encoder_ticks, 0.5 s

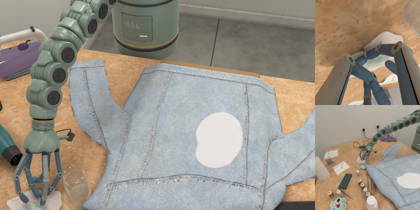R joints 4 36 4 0 19 12 -27, 848 -94 760, 62 4 -79, 79 6 62, 65, tips 0 37 123, 5 -2 189, 23 32 191, -23 32 191, -6 -2 189. Torso joints 156. Camera 1197 328 1603, -67 -15 -73, -22 97 0
2099,2454,2092,2049,2268,2189,1741,65,0,37,123,5,-2,189,23,32,191,-23,32,191,-6,-2,189,156

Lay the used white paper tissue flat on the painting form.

2100,2428,2092,2073,2267,2182,1729,65,0,37,123,-2,0,186,23,32,192,-24,33,192,3,1,187,156
